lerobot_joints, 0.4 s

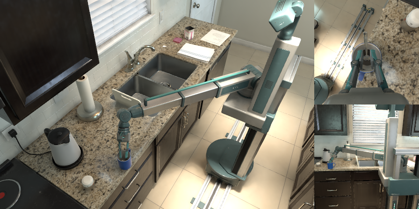R joints -57 92 229 229 34 -76 113, 484 887 106, -30 52 -80, 87 50 0, 17. Torso joints 684. Camera -81 1452 1281, 37 -61 -70, -85 -53 1
{"j1.pos": -56.8, "j2.pos": 91.7, "j3.pos": 228.8, "j4.pos": 228.8, "j5.pos": 34.0, "j6.pos": -75.6, "j7.pos": 112.9, "grip.pos": 18, "t1.pos": 684.1}

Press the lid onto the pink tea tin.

{"j1.pos": -55.0, "j2.pos": 95.2, "j3.pos": 221.7, "j4.pos": 221.7, "j5.pos": 34.0, "j6.pos": -79.5, "j7.pos": 113.4, "grip.pos": 18, "t1.pos": 684.0}
